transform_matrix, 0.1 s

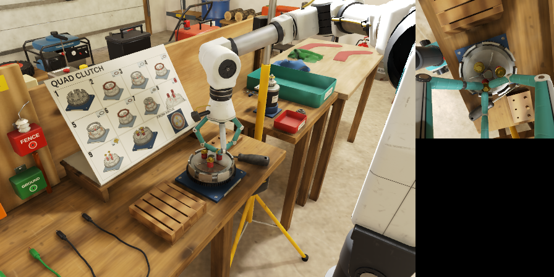R 436 -195 56, 0 0 -100, 64 -77 0, 15, tips 0 -10 166, 14 8 167, -14 8 167. Base. Camera 59 414 591, 48 -69 -54, -82 -57 0
matrix: 0.767 0.642 -0.001 0.436 0.642 -0.767 -0.004 -0.195 -0.003 0.002 -1.000 0.056; gripper: 0.015; thumb: 0.000 -0.010 0.166; index: 0.014 0.008 0.167; middle: -0.014 0.008 0.167
base: 0.000 0.000 0.000

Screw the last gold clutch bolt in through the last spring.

matrix: 1.000 -0.010 -0.004 0.437 -0.010 -1.000 -0.001 -0.197 -0.004 0.001 -1.000 0.054; gripper: 0.000; thumb: 0.000 -0.007 0.165; index: 0.006 0.006 0.164; middle: -0.006 0.006 0.163
